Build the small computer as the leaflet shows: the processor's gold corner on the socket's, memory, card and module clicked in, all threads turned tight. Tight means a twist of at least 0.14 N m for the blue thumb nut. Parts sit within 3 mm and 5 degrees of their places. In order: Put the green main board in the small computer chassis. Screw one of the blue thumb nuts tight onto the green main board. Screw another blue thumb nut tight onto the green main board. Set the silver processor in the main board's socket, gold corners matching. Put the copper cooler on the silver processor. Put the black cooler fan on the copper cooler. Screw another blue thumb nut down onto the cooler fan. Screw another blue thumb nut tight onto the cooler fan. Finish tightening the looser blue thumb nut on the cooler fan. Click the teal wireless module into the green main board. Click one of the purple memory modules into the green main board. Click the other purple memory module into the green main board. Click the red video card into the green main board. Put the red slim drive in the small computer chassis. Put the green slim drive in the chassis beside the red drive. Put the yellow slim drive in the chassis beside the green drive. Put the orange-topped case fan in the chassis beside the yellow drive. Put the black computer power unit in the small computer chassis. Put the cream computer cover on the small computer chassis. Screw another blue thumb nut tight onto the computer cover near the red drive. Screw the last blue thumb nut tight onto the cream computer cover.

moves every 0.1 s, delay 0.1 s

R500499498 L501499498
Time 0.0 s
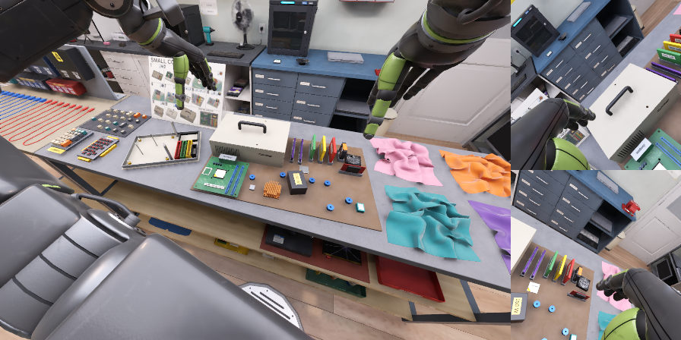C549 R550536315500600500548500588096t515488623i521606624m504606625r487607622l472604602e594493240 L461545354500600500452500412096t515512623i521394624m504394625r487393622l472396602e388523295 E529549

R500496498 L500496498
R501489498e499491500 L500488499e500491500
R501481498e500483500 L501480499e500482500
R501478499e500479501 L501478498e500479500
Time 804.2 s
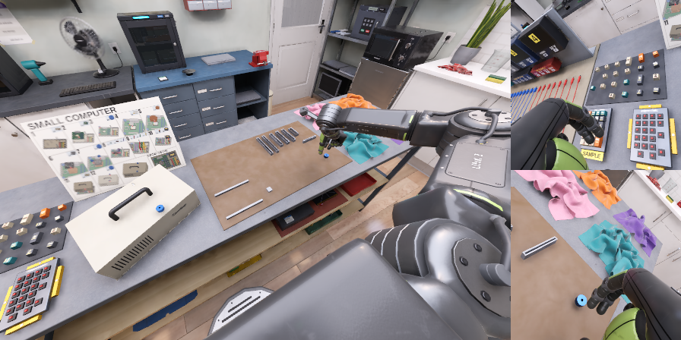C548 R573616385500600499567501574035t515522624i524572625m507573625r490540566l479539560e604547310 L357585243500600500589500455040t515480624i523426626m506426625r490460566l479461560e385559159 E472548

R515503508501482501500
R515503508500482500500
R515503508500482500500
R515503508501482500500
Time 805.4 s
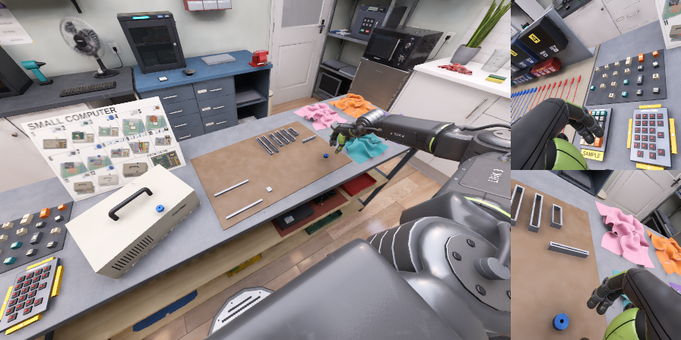C548 R589625395500600499500501600035t515522624i524572625m507573625r490540566l479539560e609550303 L357585244500600500589500455040t515480624i523426626m506426625r490460566l479461560e384559159 E472548

R498503500
hold
hold
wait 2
R499498499
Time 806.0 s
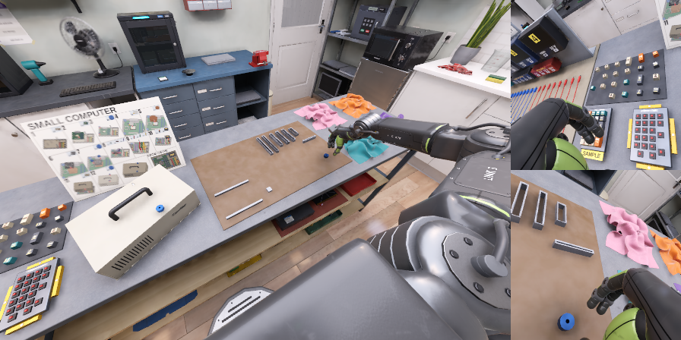C548 R588626395500600499499501600035t515522624i524572625m507573625r490540566l479539560e609550304 L357585244500600500589500455040t515480624i523426626m506426625r490460566l479461560e384559159 E472548

hold
R499498499
hold
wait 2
R490509499500499500500
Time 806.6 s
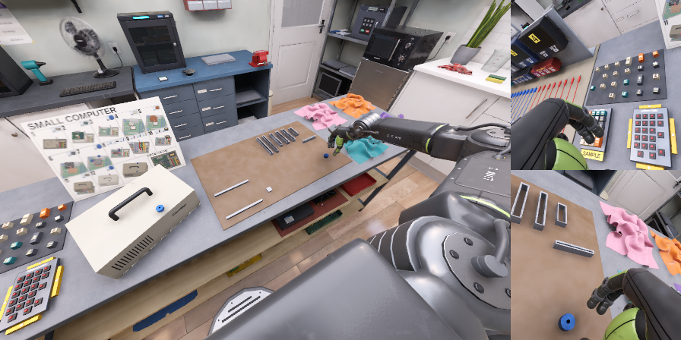C548 R588626395500600499499501600035t515522624i524572625m507573625r490540566l479539560e609550304 L357585244500600500589500455040t515480624i523426626m506426625r490460566l479461560e384559159 E472548

R482518499
R487518499
R495513500
R499507500
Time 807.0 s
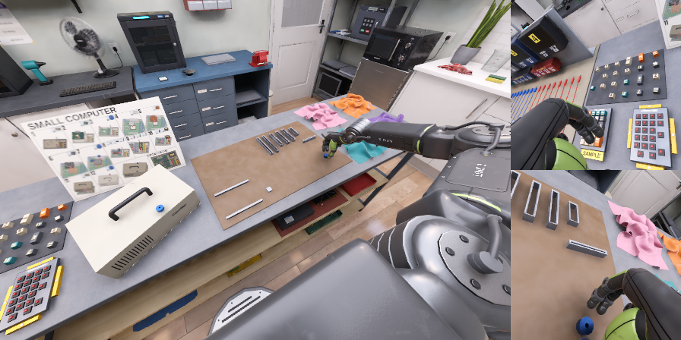C548 R583633395500600499499501600035t515522624i524572625m507573625r490540566l479539560e606551307 L357585243500600500589500455040t515480624i523426626m506426625r490460566l479461560e385559159 E472548

hold
hold
hold
Rt500505500i500495500m500495500
hold
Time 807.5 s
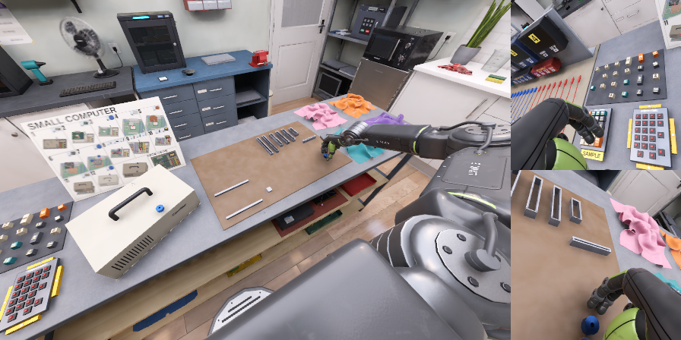C548 R583634395500600499499501600035t515522624i524572625m507573625r490540566l479539560e606551308 L357585244500600500589500455040t515480624i523426626m506426625r490460566l479461560e384559159 E472548

Rt500505500i500495500m500495500
Rt500504500i500495500m500495500
Rt500504500i500495500m500495500
Rt500504500i500495500m500495500
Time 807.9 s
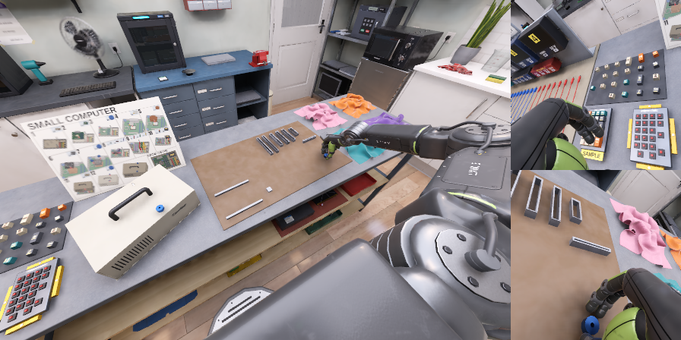C548 R583634395500600499499501600022t515528624i524565626m507566625r490540566l479539560e606551308 L357585243500600500589500455040t515480624i523426626m506426625r490460566l479461560e384559159 E472548

Rt500504500i500494500m500495500
Rt500504500i500494500m500495500
Rt500501500i500499500m500499500
Rt500507498i499498499m499498499r500500499l500500499
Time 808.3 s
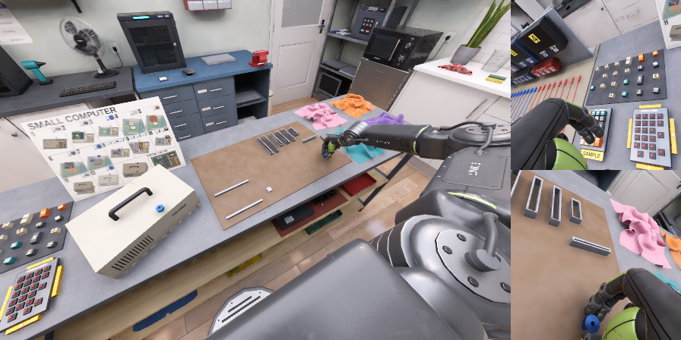C548 R583634395500600499499501600015t515530625i524559626m507561626r490540566l479539560e606551308 L357585243500600500589500455040t515480624i523426626m506426625r490460566l479461560e384559159 E472548

Rt501513496i498495498m499495497r500500497l501500497
Rt502516495i498492497m499493497
Rm500493497r500500497l501501497
R500499499t501515495i499491497m500492497r500500497l501500497
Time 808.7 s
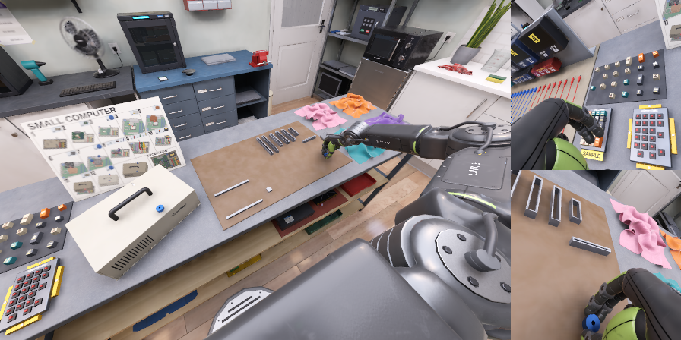C548 R583634395500600499499501600013t515532624i524560626m506561625r490540563l479539557e606551308 L357585243500600500589500455040t515480624i523426626m506426625r490460566l479461560e384559159 E472548

Rr500500497l500500498
Rr500500497l500500498
Rr500500497l500500498
R500496499
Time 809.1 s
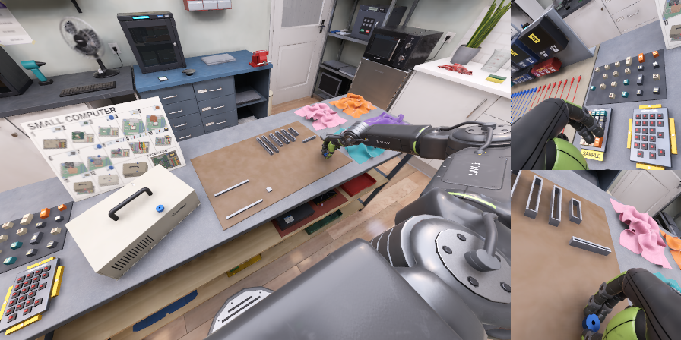C548 R583634395500600499499501600012t515532624i524559625m506561625r490540560l479539554e606551308 L357585244500600500589500455040t515480624i523426626m506426625r490460566l479461560e384559159 E472548

R500493499r500501498l500501498
R499488499
R498482499
R489477496500496501500r499501499l500501499
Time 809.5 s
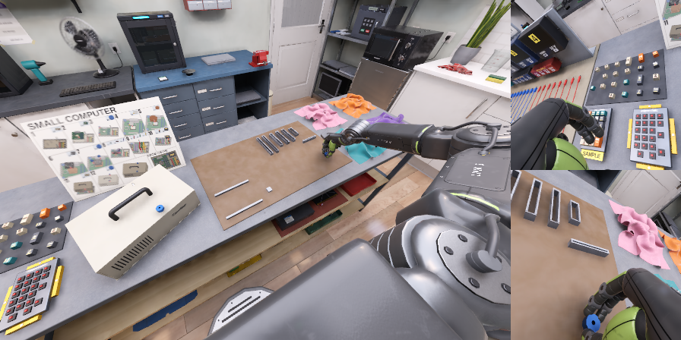C548 R583631395500600499499501600012t515532624i524559625m506561625r491541557l479540552e607550306 L357585243500600500589500455040t515480624i523426626m506426625r490460566l479461560e384559159 E472548

R474475490500491500500
R462473487500488500500
R457473486500486500500r500502499l500501500
R455473485500485500500
